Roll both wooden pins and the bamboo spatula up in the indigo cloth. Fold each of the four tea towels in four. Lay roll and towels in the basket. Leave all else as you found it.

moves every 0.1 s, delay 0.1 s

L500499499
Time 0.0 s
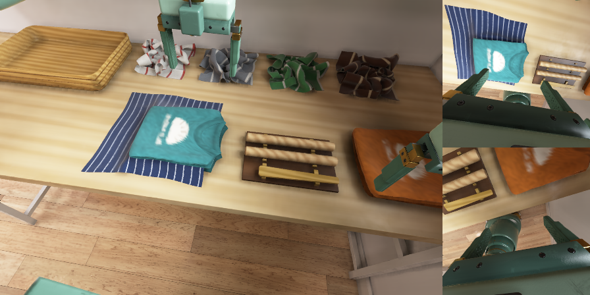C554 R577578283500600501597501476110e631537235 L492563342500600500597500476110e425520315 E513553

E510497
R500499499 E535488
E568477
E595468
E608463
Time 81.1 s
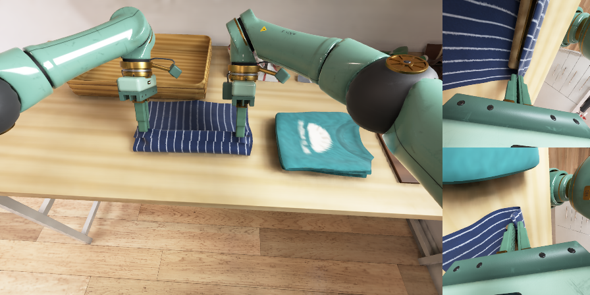C555 R512604331496586449493449414007e552546299 L453604337496586449493449414002e417551303 E503554

R500499506 L500499505
R500499503501499500500 L500499503501500500500
hold
hold
hold
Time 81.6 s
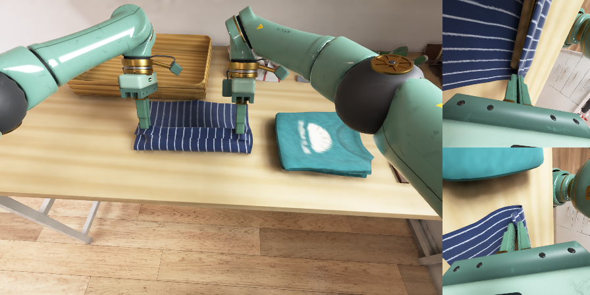C555 R511604334497586450494450414007e548545298 L453604339496587450493450414002e419550304 E503554

R500499500 L500500500500500500505
R500499501500501500505 L500500501500500500508
R500499501 L500499501
R500499501500500500506 L500499501500500500506
R500499501 L500499502
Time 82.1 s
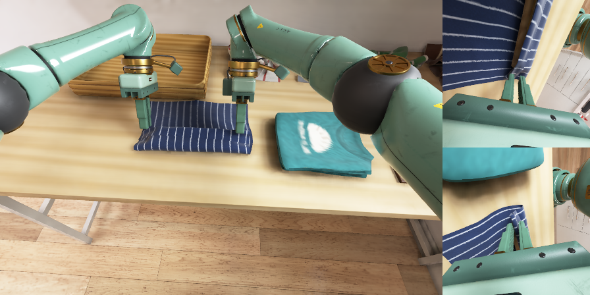C555 R512604334496586450493450414019e547545298 L453604340496587450493450414016e419550304 E503554

R500499502 L500499503501500500500
R501499503502500500500 L500498504503500500500
R500497504505500500503 L500497504505500500504
R501495505506500499500 L501495505506500500500
R501494506506500499500 L501493506506500500500
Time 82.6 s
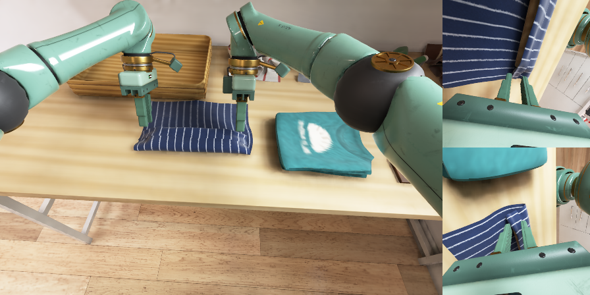C555 R512603336496589454493454412021e547544298 L453603342496589455493454411020e419550304 E503554

R500492507506500500500 L500492506506500500500
R500492507506500500503 L500492507505500499504
R501492507506500500500 L500493507505500499500
R501493508506500500500 L501494507506500500500
R500495508508500500500 L501494507509500500500
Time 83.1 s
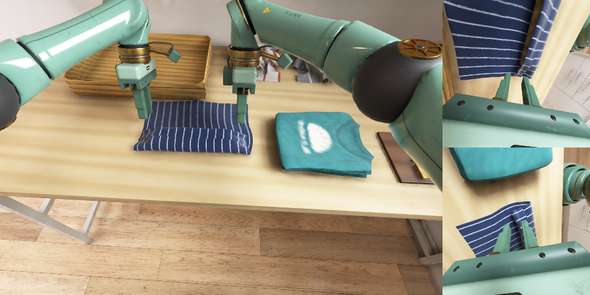C555 R512600340497593464493464407024e552541299 L454600346497593464493464407024e417549304 E503554

R500496508510500499503 L500495508511500499503e489506495
R500496508511500499500 L501496508511500499500e490508495
R500496509511500500500 L501497508511500500500
R500496509511500500500 L501497508511500500500
R501496509512500499503 L501496508511500499503
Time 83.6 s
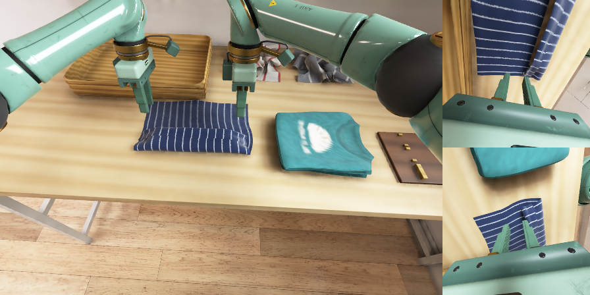C555 R512598346499599483493483402027e559539299 L454598351498599484492484402027e412551302 E503554

R500497509512500499500 L501496508512500499500
R499497508511500500500 L501497508511500499500
R500498505 L500499505506500500500
R500499501502500500500 L500499501502500500500
hold
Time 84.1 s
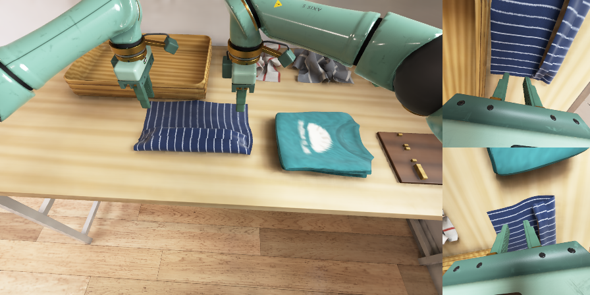C555 R512596350500600500492500400030e564539299 L455596355500600500492500400030e408554300 E503554

hold
R495500488500500500492e504505499 L505500486500500500492
R490501476500500500485 L508500474500500500485
R489501473 L508500471
R490501474500500500493 L508501472499500500494
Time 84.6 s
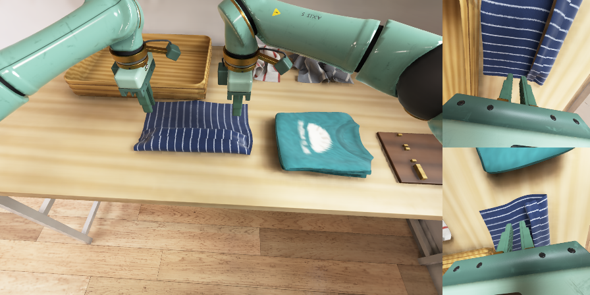C555 R509597343500600500492500400015e567541299 L457597348500600501492501400015e405554298 E503554

R491502478 L507501475
R492502480499500500493 L506501478500499500492
R494503482 L505501481
R496503485 L503502485499500500500
R498504487 L502503487
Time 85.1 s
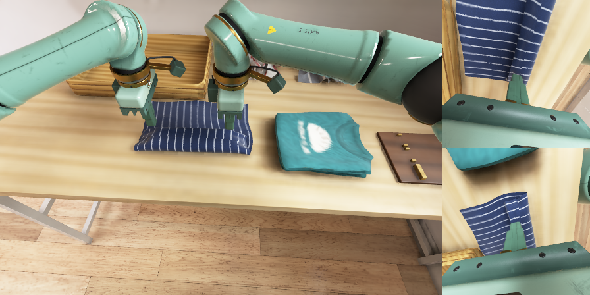C555 R505598332500600500492500400000e569542299 L460598336500600501493501400000e400554295 E503554

R499504489 L501504488
R499505490 L500505490
R499506491 L500506492
R500506494 L501506494
R500506496 L501506496
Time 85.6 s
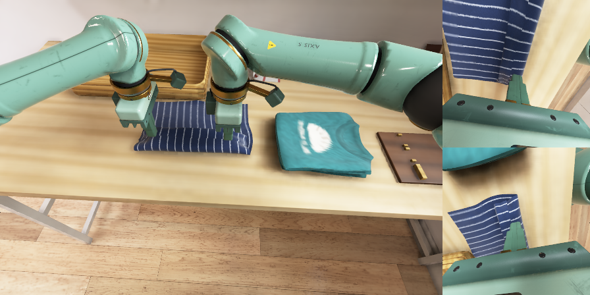C555 R504601327500600500492500400000e571545298 L460601331500600500493500400000e398555294 E503554

R500506497 L500506497
R500505499 L500506499
R500505500 L500505500
R500505501 L500504500
R500503501 L500503500
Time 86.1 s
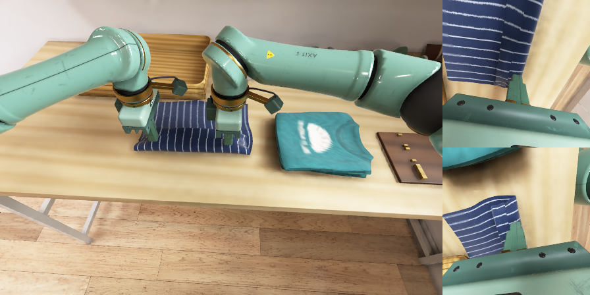C555 R504605327500600500492500400000e571547298 L460604330500600500493500400000e398558293 E503554

R500502500 L500502501
R500501501 L500501502
R500500502 L500500502
R500499503 L500499502
R500498503 L501498503
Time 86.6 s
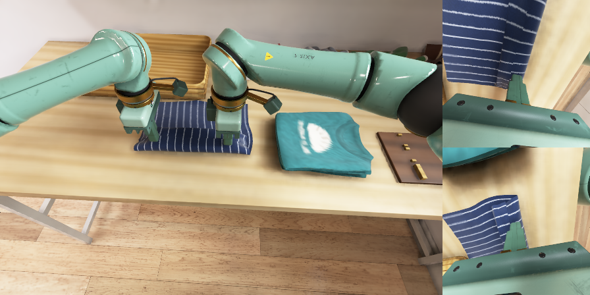C555 R504606328500600500492500400000e570547298 L460606331500600500493500400000e398558293 E503554

R500498504 L501498504
R501499504 L500499504
R501499504 L500499504e502504500
R500499504 L500499504
R500499503 L500500504
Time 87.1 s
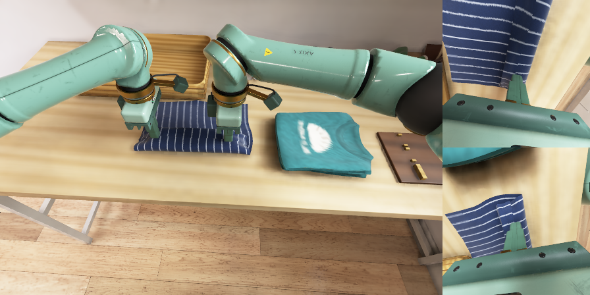C555 R504605330500600500492500400000e570547298 L460605333500600500493500400000e399559294 E503554

R500499503 L500500504
R500499504 L501499503
R500499504 L501499503
R500499504 L500499504
R500500505 L500499505
